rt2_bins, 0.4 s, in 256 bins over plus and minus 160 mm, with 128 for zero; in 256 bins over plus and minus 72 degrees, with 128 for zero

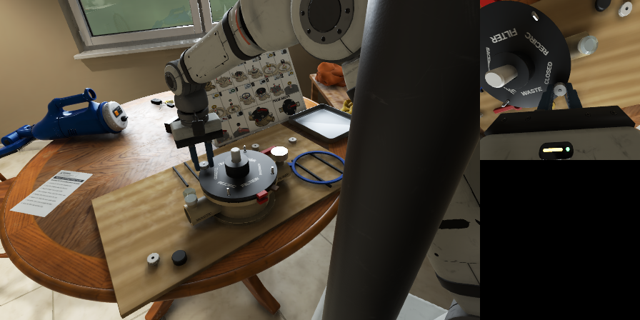R 183 575 129, -1 0 -100, -82 58 1, 25. Base. Camera -214 145 529, 64 51 -57, 56 -82 -10

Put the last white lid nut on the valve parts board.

0 128 128 128 128 128 142 168 128 128 128
